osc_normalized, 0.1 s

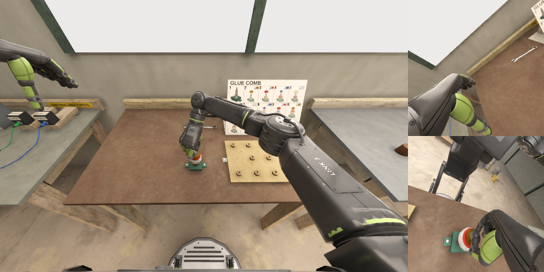R 460 43 85, 1 1 -100, -91 41 0, 4, tips 18 33 106, 18 61 108, 7 44 71, -10 40 63, -21 40 58. L 433 393 381, 0 0 -100, -100 0 0, 96, tips 15 12 123, 21 -106 124, 4 -106 125, -13 -107 122, -28 -104 102. Base. Head 0 46. Camera 104 4 563, 69 0 -72, 0 -100 0

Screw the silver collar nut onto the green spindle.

[-0.002, -0.003, 0.002, -0.002, 0.000, -0.182, 1.00, 0.000, 0.000, 0.000, 0.000, 0.000, 0.000, 0.000, 0.000, -0.007, 0.000, 0.000, -0.007, 0.000, 0.000, 0.000, 0.000, 0.000, 0.000, 0.000, 0.000, 0.000, -1.00, 0.000, 0.000, 0.000, 0.000, 0.000, 0.000, 0.000, 0.000, 0.000, 0.000, 0.000, 0.000, 0.000, 0.000, 0.000, 0.000, 0.000, 0.000, 0.000, 0.000]
